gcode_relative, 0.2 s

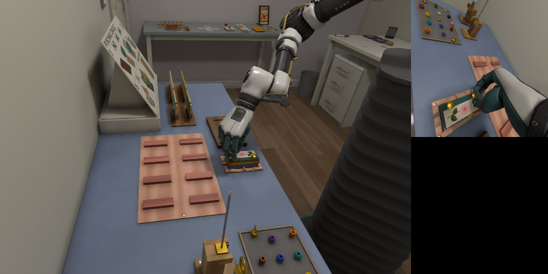R 310 -432 828, 0 -1 -100, 100 -3 0, 17, tips 15 31 124, 24 62 126, 6 63 126, -10 40 66, -22 39 59. Base. Camera 892 -176 1310, -70 -44 -57, -56 82 5

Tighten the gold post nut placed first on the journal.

G91 G1 X0.3 Y0.7 Z-0.2 A0.1 B0.4 C13.3 S16.7
